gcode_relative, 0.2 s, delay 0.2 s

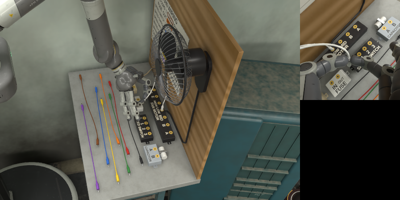R 643 -53 139, 47 -42 -77, -80 -58 -17, 3, tips 0 -16 158, 30 95 176, 0 10 161, -30 95 177. Base. Camera 222 -960 1211, 30 61 -73, 93 -37 7

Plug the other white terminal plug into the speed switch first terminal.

G91 G1 X2.9 Y-6.6 Z-26.3 A-2.6 B0.3 C0.4 S0.0
